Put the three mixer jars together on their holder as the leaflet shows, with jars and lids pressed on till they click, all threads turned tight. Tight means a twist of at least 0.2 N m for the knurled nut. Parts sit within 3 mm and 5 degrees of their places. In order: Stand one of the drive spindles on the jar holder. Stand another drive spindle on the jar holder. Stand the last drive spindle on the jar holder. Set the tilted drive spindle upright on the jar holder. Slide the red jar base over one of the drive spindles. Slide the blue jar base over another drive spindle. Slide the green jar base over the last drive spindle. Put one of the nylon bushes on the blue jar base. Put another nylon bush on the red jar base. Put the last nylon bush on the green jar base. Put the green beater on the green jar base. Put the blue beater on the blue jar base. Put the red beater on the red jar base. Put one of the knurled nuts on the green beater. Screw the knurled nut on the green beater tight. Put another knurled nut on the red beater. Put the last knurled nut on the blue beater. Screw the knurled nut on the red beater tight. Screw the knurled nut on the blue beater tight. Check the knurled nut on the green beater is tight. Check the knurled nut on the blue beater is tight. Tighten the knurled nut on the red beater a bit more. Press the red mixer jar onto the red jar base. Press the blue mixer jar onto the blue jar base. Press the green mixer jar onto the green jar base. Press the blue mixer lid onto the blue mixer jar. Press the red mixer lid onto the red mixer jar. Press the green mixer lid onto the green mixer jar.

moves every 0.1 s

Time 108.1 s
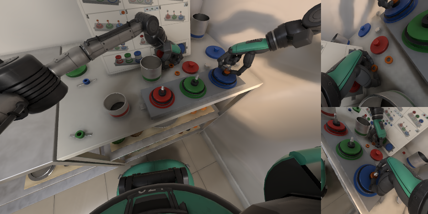C559 R567572331491599486420501560011t518529607i518564608m506545563r490543556l478542551e623524248 L513586354500600501413501452016t517475606i517432607m506456575r490460566l478461559e431542286

R499500500500499500500t500498500i500502500 Li500505500
Rt500497500i500502499 Lt500499500
R500498500t500497500i500503499 Lt500498501i500504501
R500487500t499494500i499507500m500499504r500498504l500499503 Lt500497501i500504501
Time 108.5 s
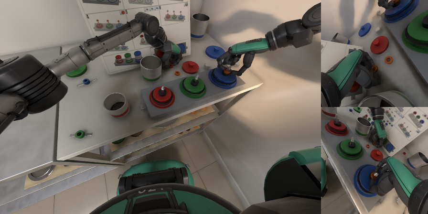C559 R567572331491599486420502560015t518526607i518567607m506545563r490543556l478542551e623524248 L513586354500600500413500451012t517473606i518436607m506456575r490460566l478461559e430542286

R500475500501499499500m500498507 Lt501500500i500500501
R499469500505494497500m500498507r500498507l501498506 L500501500t500498499i500502499m500500499r500500499
R498470501509490495500m500500506l500499504 L500499500t501496498i501504498m500500497r500500497l501500497
R498478505510490495500m500500505r500500504l500500503 L500488500500501500500
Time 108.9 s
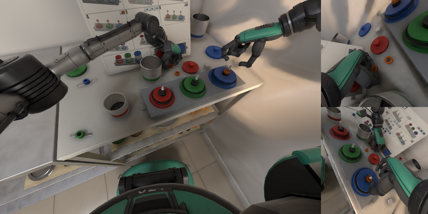C559 R567562331495599490417501555022t517522607i517573608m506543570r490541562l478540556e623523248 L513586354500600500413500451011t517472606i518437608m506456574r490460566l478461559e431541286

R499488507508492496500r500500502l500500502 L500473498500503500500t500496498i501505498m500500497r500500497
R500495505504495498500r500500502 L501457493500507500500m500500497r500500497l501499498
R500498502502498499500r500500502 L502447486501511500500m500500497r500500497l501499498
Rl501500501 L502446475501514499500m500500497r500500497l500499498
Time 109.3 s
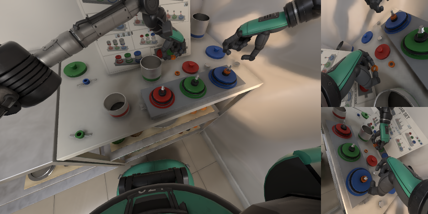C559 R566557334500600500411500547022t517521607i517573608m506543574r490540565l478540558e622521250 L513570351501600501409501459009t518471606i518437608m506456569r490460561l479460555e430536286

L502452464500514499500e487482499
L498463455499513500500m500500497r500499497l500500498
L493474448499512500500
L486488445499515500500m500500497r500499498l500499498
